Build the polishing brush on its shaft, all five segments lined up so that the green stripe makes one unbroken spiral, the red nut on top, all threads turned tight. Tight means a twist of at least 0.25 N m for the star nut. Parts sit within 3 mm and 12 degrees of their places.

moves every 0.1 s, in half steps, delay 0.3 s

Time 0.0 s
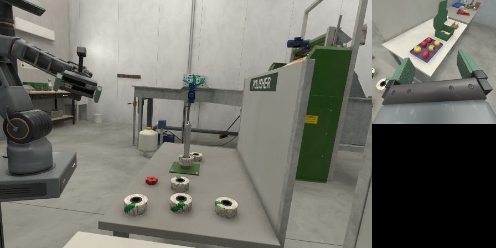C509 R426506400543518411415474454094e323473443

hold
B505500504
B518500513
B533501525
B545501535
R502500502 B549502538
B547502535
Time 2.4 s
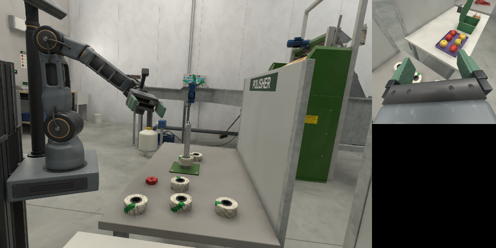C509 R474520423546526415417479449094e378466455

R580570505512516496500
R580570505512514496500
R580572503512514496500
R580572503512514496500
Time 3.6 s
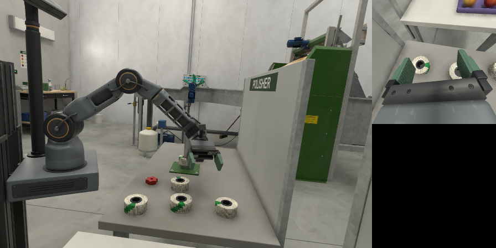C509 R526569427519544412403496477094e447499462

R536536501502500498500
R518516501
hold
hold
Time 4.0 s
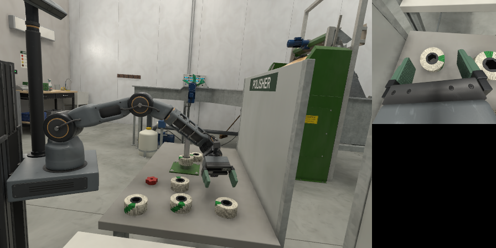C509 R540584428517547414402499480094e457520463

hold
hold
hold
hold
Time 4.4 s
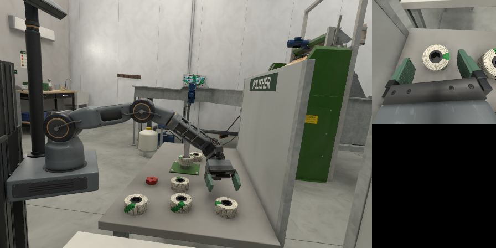C509 R542586428517548414402499480094e458524463

R502520490
R503540480502500498500
R505552472
R505548472
R505542476
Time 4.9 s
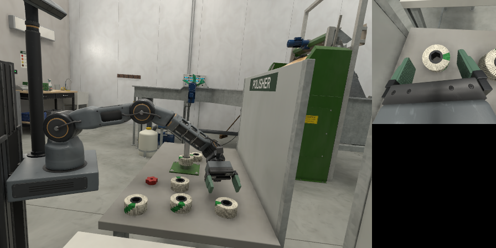C509 R542589427518548414402500480094e458525462

R503530482
R502516490
hold
hold
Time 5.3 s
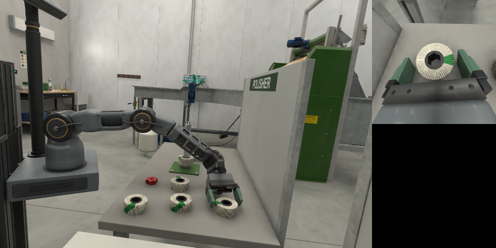C509 R544599421518548414402500480094e460533459

R500498500500500500473
hold
R500500500
hold
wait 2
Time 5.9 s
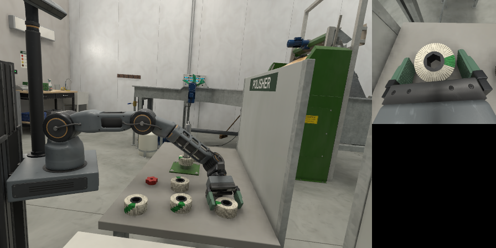C509 R544600420518548414402501480094e461535459

hold
hold
R500476502
R498448508500496500500
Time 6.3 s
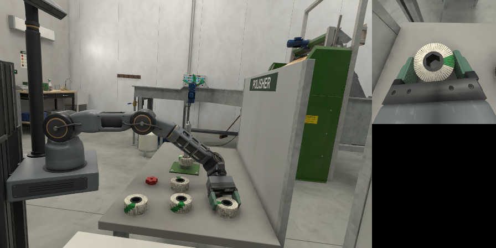C509 R544600420518548414402500480076e461535459

R493426532500486502500
R488422558500476504500
R485420573500472502500
R481422575500470502500
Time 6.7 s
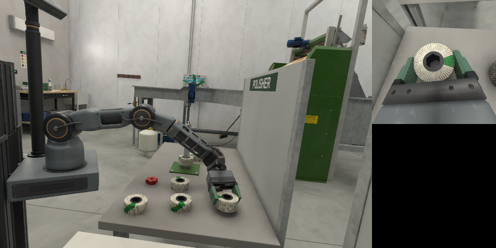C509 R543593422520548415403500477076e460530459

R479424577502468502500
R479426579502468502500
R477428577502468500500
R475428577502466500500
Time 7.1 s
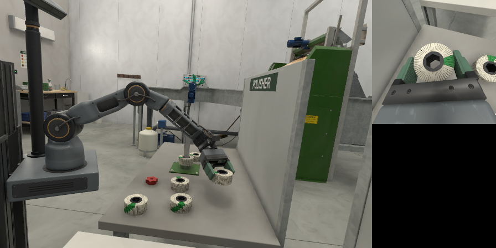C509 R540576438538549421410499456076e452508465

R475428579502466498500
R475430579502468498500
R473432581502468498500
R471430581504468496500
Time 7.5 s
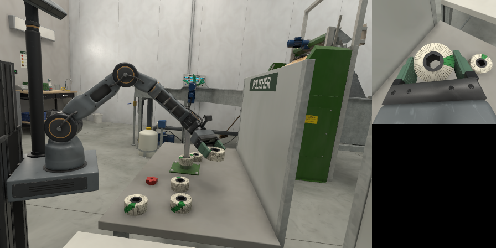C509 R534560455556550434424499435076e438490469

R469434583502468496500
R467438585502466496500
R465444589502466496500
R464450591502466496500
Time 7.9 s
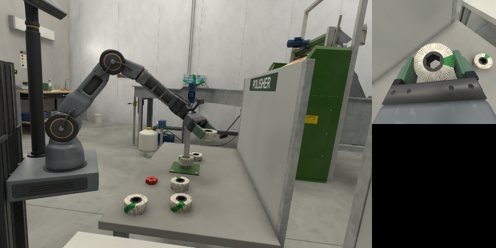C509 R527544473572549451442503418076e424479470

R460460596500466498500
R456472598500466498500
R456490596498468500500
R459506590496470502500
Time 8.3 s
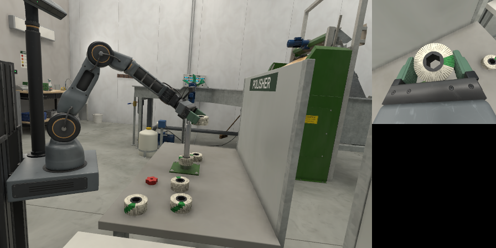C509 R519533492583547472465505406076e411472470

R471514569494476502500
R480516545496484502500
R489510522498492502500
R496504508
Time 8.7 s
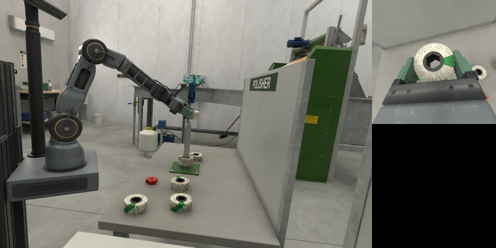C509 R509531512588547490488502401076e404470471

hold
hold
hold
hold
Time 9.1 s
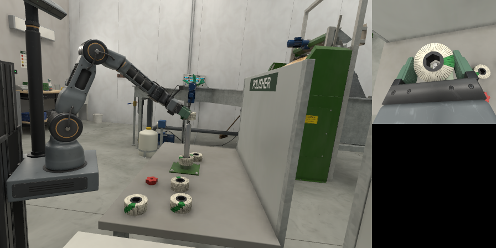C509 R507533517588548494493500400076e404470472

hold
R506512500
R510526502
R506532502
R502532500
R500536500
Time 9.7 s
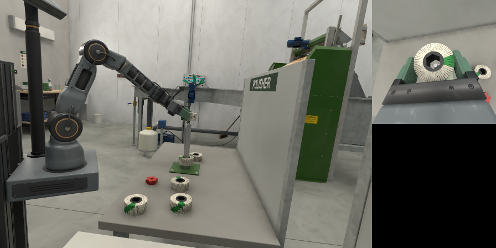C509 R508535517588548494493500400076e405471473

R500544500
R500566500
R502580500
R502588500
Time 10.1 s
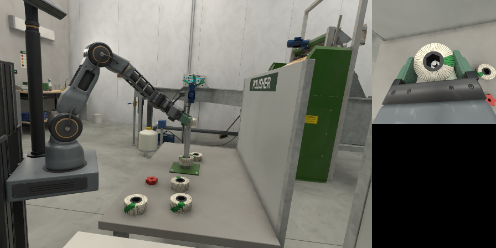C509 R508542517588548494493501400076e408472475

R502588498
R502590498
R502588500
R500578500
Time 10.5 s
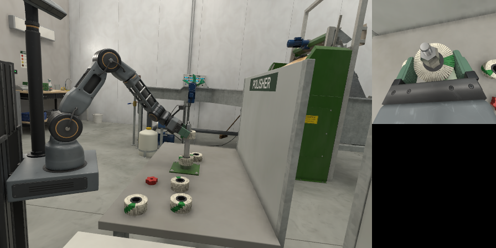C509 R508560517588548494493501400076e415477480

R500564500
R502544498
R502530498500500500517
R502516498
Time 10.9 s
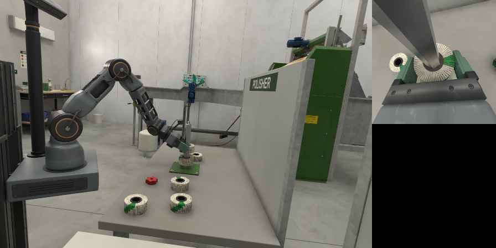C509 R508578517588548494493501400076e424485487

hold
hold
hold
hold
